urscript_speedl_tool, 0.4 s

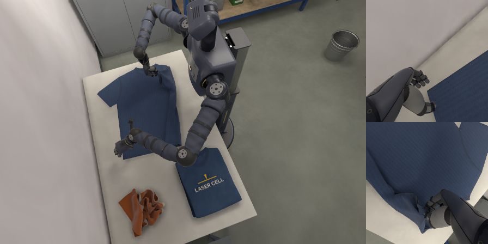R -216 1204 959, 72 64 25, -61 77 -21, 0, tips 14 49 120, 19 60 125, 3 58 124, -12 53 122, -28 56 109. L -388 1239 423, 0 100 0, 97 0 23, 50, tips 15 -14 124, 21 -79 125, 4 -80 125, -12 -80 122, -27 -82 109. Base. Camera 2113, -3 90 43, 100 4 0

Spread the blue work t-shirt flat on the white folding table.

speedl(in_tool([-0.004, 0.087, -0.042, -0.23, -0.01, 0.00]), a=5) # right
rq_move(254) # right
set_thumb([0.000, 0.000, 0.000]) # right
set_index([0.000, 0.000, 0.000]) # right
set_middle([0.000, 0.000, 0.000]) # right
set_ring([0.000, 0.000, 0.000]) # right
set_little([0.000, -0.004, 0.000]) # right
speedl(in_tool([0.000, 0.000, 0.000, 0.00, 0.00, 0.00]), a=5) # left
rq_move(121) # left
set_thumb([0.000, 0.000, 0.000]) # left
set_index([0.000, 0.000, 0.000]) # left
set_middle([0.000, 0.000, 0.000]) # left
set_ring([0.000, 0.000, 0.000]) # left
set_little([0.000, 0.000, 0.000]) # left
set_base([0.000, 0.000, 0.000])
